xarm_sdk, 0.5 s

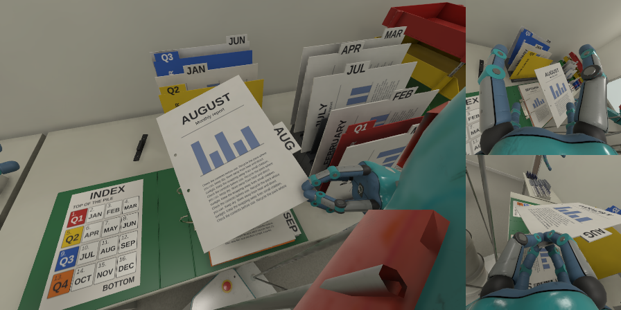R 156 -233 944, 68 71 -20, 61 -69 -39, 1, tips 0 -6 121, 6 0 123, 0 8 122, -8 0 122. L 450 90 1075, 31 -93 -18, 6 -17 98, 126, tips 0 73 123, 73 0 123, 0 -73 123, -73 0 123. Base. Head -40 52. Camera 133 -48 1213, 47 -40 -79, -64 -77 0
right.set_servo_cartesian([156.5, -232.6, 943.8, -116.9, -64.1, -19.1])
right.set_gripper_position(7)
right.move_thumb(0.0, -6.1, 121.5)
right.move_index(6.3, 0.0, 122.8)
right.move_middle(0.0, 8.4, 122.0)
right.move_ring(-7.5, 0.0, 121.5)
left.set_servo_cartesian([449.8, 90.1, 1074.7, 100.5, 0.2, 18.2])
left.set_gripper_position(850)
left.move_thumb(0.0, 72.7, 123.1)
left.move_index(72.8, 0.0, 123.1)
left.move_middle(0.0, -72.8, 123.1)
left.move_ring(-72.8, 0.0, 123.1)
base.move(0.0, 0.0, 0.0)
head.move(-40.0, 51.9)

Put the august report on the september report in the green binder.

right.set_servo_cartesian([134.7, -233.7, 842.3, -100.5, -52.9, -41.8])
right.set_gripper_position(0)
right.move_thumb(1.0, 20.2, 99.3)
right.move_index(-31.7, 0.0, 79.8)
right.move_middle(3.0, -29.6, 82.5)
right.move_ring(28.4, 0.0, 85.0)
